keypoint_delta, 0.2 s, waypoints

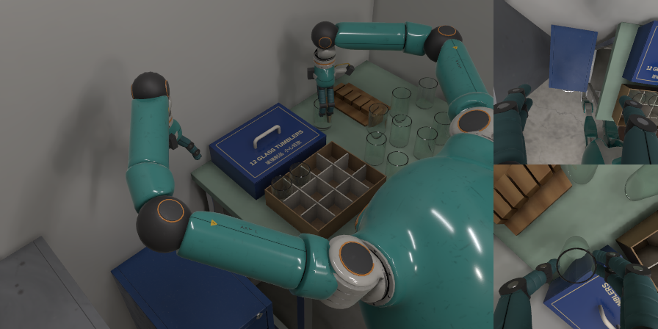R 138 1057 1253, 0 100 0, 10 0 -100, 48, tips 0 -33 145, 12 32 147, -12 32 147. L -241 893 855, 0 100 0, 71 0 71, 126, tips 0 75 145, 12 -74 147, -12 -74 147. Base. Camera 1968, -6 72 70, 100 8 0

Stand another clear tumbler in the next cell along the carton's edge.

R490440452502501482498499510t500511498i500491498m500492499 L500500500 B500500500
